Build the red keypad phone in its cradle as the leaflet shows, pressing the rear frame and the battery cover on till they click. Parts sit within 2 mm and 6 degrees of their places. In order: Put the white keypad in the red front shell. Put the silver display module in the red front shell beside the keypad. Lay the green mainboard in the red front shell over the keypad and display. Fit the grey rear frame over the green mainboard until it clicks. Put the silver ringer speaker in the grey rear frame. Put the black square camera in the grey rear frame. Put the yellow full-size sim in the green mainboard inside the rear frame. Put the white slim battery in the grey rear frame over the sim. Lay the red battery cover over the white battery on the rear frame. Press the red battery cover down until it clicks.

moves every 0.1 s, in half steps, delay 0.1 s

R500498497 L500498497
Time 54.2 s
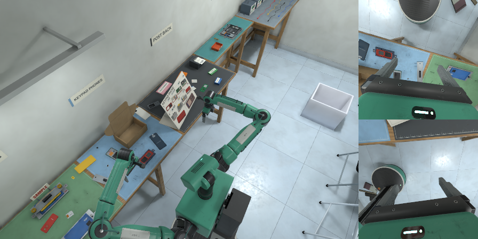C553 R548854523500600500550500587110e628802477 L425832399501600500450500413110e404792308

R500494497 L500494497
R500484497e497488503 L502486496e500488503
R502470496e499472501 L502472496e499472501
R502458496e500460503 L502460496e499460501
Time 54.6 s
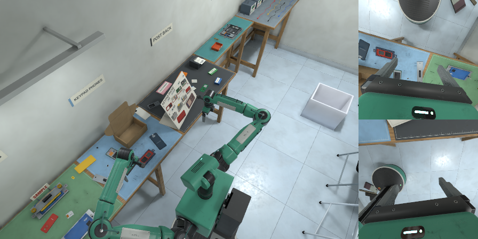C553 R548852523500600500550500587110e628801477 L425830399501600499450500413110e404791308

R502450496e497456503 L502450496e500456503
R501446499e497458503 L501446499e501456504
R501450499e497462503 L501450499e501458504
R500458497e498464504 L500458497e500462503
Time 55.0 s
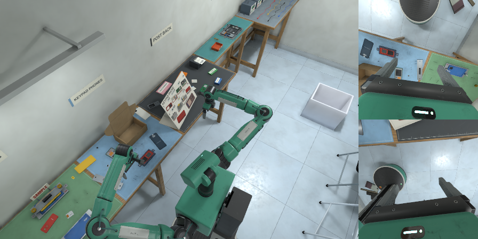C553 R548840523500600500550500587110e628790477 L425818399501600500450500413110e404779309

R500460497e498464504 L502462496e499462501
R500456497e498460504 L502460496e499460501
R502454496e497458503 L502456496e500458503
R502458496e499460501 L500458497e500460503
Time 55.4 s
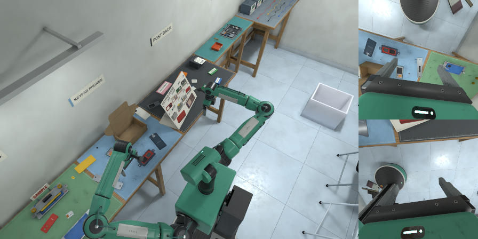C553 R548831523500600500550500587110e628781477 L425810399501600500450500413110e404770308

R502458496e497460503 L500458497e500460503
R500460497e498460504 L500460497e499462501
R500458497e498460504 L502458496e499460501
R500456497e498460504 L502456496e499458501
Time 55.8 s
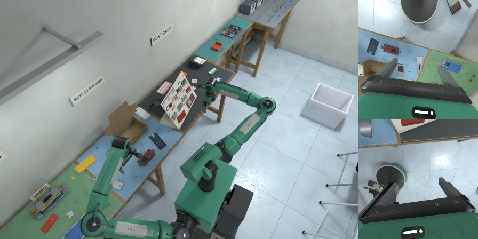C553 R548823523500600500550500587110e628772477 L425801399501600500450500413110e404762308

R502458496e497458503 L502460496e499458501
R502470496e499462501 L500472497e499466501
R502484496e497478503 L500484497e497482503
hold
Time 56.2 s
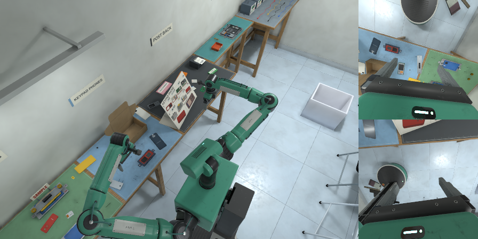C553 R548817523500600500550500587110e628765477 L425795399501600500450500413110e404755308

hold
hold
hold
hold
L502498496 B501497500
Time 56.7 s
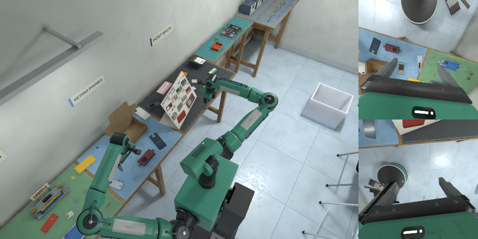C553 R548817523500600500550500587110e628764477 L425795399501600500450500413110e404754308

B504490500
B509480500
B513470500
B517461500
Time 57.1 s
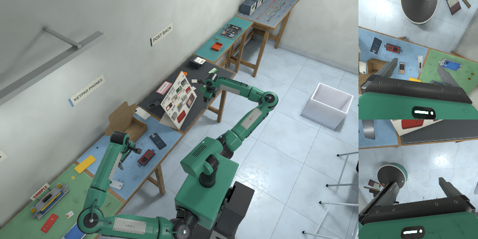C553 R548816528500600501550500587110e629764486 L425794404501600500450501413110e405755317

B521453500
B524447500
R503498500 B525443501
B526440501
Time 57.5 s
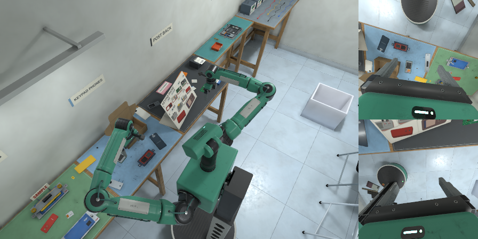C553 R551817552500600500550500587110e631764510 L428795428501600500450500413110e407755341

B527438500
B527439500
B525442500
B524444500
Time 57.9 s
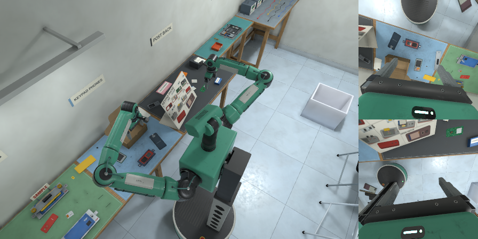C553 R554817581500600500550500587110e634764538 L431795456501600499450500413110e410754369

B522450500
B519458500
B515465500
B511475500
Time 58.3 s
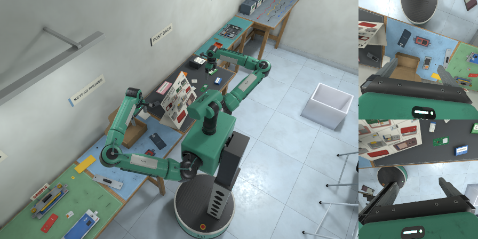C553 R556817604500600500550500587110e637764559 L433795479501600499450500413110e413755389

B507484501
hold
hold
hold
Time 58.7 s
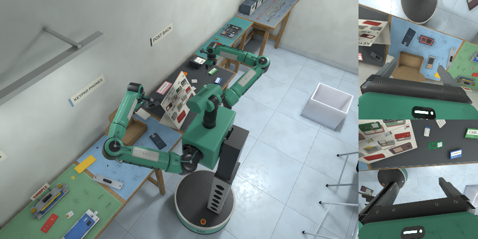C553 R556817609500600500550500587110e637764563 L434795484501600499451500413110e413755393

hold
hold
hold
hold
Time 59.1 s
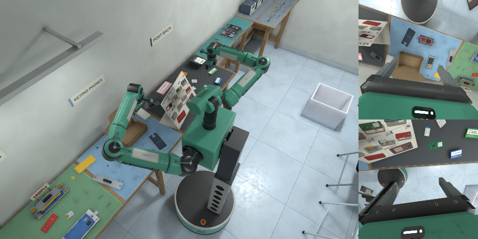C553 R556817609500600500550500587110e637764563 L434795484501600500451500413110e413754394

hold
R500498494500500500460
R497508506500498500460 L502498496
R494524520500496500460
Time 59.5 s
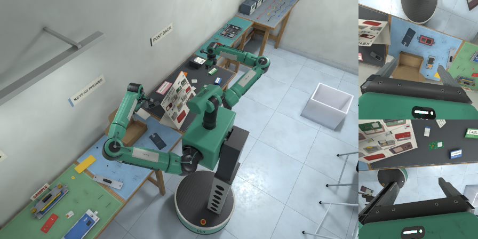C553 R556817609500600500550500587087e636765564 L434795484501600500451500413110e413754394

R486544538500492500479
R481562550500488500500
R477576560500486500500
R474582569501484501500
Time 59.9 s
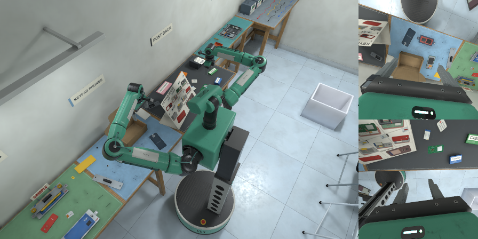C553 R553828619500600499543501590055e631771572 L434795484501600500451500413110e413754394

R472586573501484501500
R472586573503484500500
R472588573501482499500
R472588573501482499500
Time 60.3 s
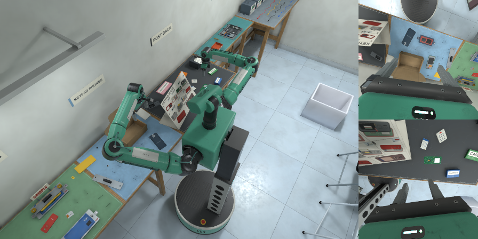C553 R547847635500600499532500595055e621784584 L434795484501600500451500413110e413754394

R472586573501484501500
R472586573501484501500
R471586574503484500500
R471584574503484500500
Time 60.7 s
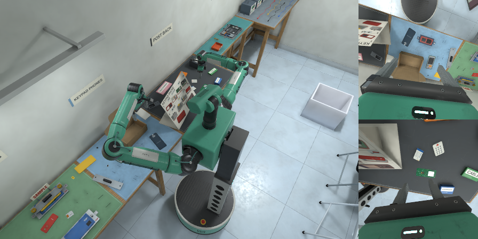C553 R541866652500600499520501598055e608802592 L434795484501600500451500413110e413754394

R469584573501484501500
R471584571501482501500
R475578564503484500500
R477566554503488500500
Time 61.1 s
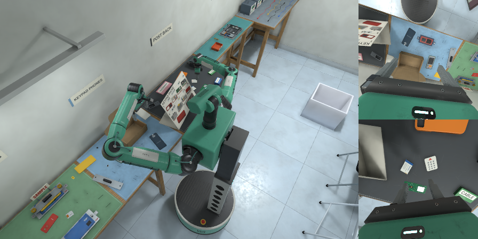C553 R535885668500600499507501600055e589820596 L434795484501600500451500413110e413754394

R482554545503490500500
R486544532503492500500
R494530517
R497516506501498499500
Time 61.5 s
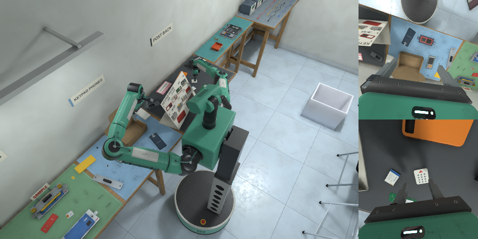C553 R531897677500600499501501600055e575827597 L434795484501600500451500413110e413754394

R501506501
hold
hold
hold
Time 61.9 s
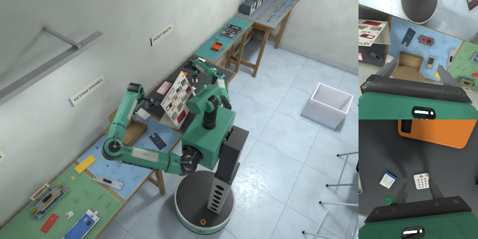C553 R531899678500600500500500600055e573827597 L434795484501600500451500413110e413754394

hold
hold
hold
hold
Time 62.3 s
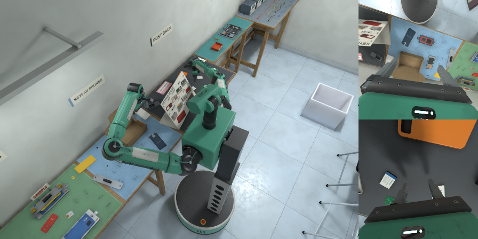C553 R531899678500600500500500600055e573827597 L434795484501600500451500413110e413754394

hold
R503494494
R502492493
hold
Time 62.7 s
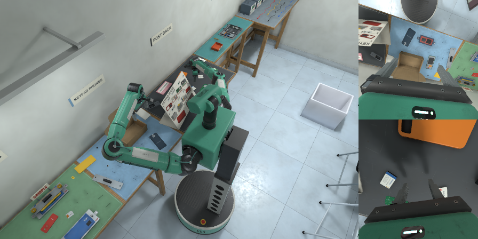C553 R531898678500600500500500600055e574827597 L434795484501600500451500413110e413754394

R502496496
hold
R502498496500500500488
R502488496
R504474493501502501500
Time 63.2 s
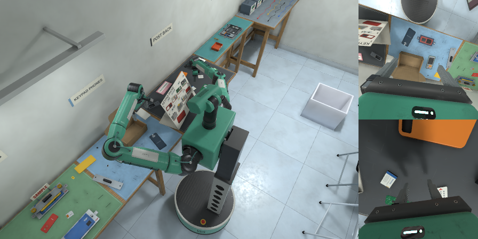C553 R532898678500600500500500600043e574827597 L434795484501600500451500413110e413754394

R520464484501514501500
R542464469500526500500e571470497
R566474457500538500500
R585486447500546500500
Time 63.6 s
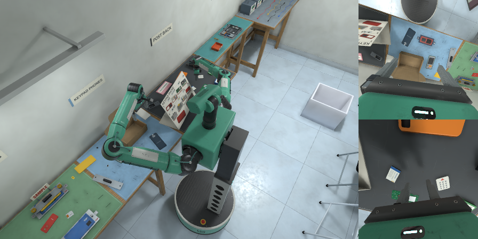C553 R539892672500600501517499598043e590820596 L434795484501600500451500413110e413754394

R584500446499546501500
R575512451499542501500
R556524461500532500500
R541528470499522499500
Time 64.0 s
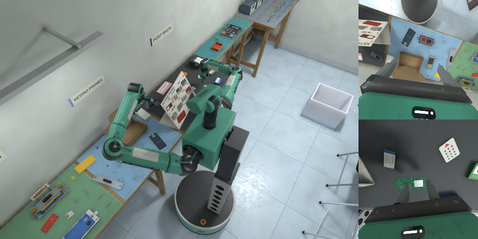C553 R555894662500600501546499589043e607808592 L434794484501600500451500413110e413754394

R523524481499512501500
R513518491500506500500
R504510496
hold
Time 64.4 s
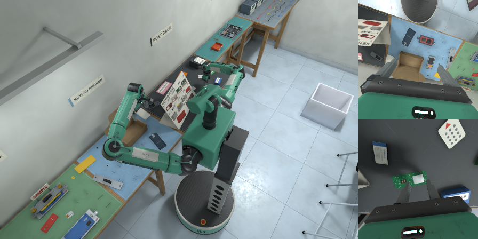C553 R558899660500600500551500586043e608807591 L434795484501600500451500413110e413754394

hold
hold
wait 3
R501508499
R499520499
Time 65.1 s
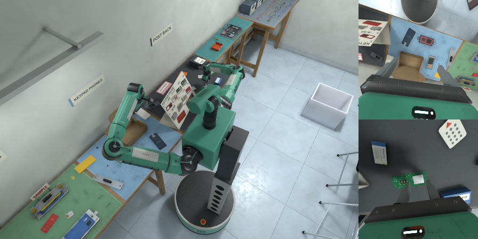C553 R558899660500600500551500586043e608807592 L434795484501600500451500413110e413754394

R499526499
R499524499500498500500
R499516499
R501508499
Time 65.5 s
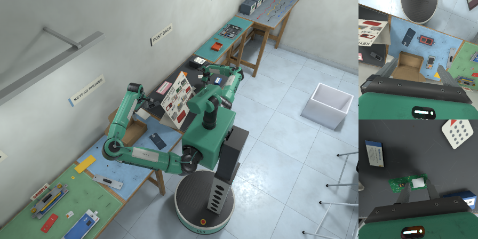C553 R557905661500600500550500586043e606811592 L434795484501600500451500413110e413754394

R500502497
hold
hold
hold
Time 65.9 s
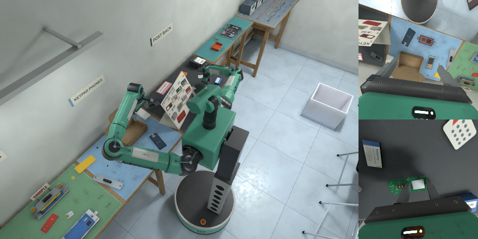C553 R557906661500600500550500586043e606812592 L434795484501600500451500413110e413754394

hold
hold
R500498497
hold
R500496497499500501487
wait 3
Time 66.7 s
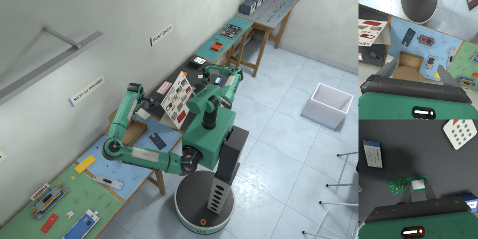C553 R557906661500600500550501586032e606812592 L434795484501600500451500413110e413754394

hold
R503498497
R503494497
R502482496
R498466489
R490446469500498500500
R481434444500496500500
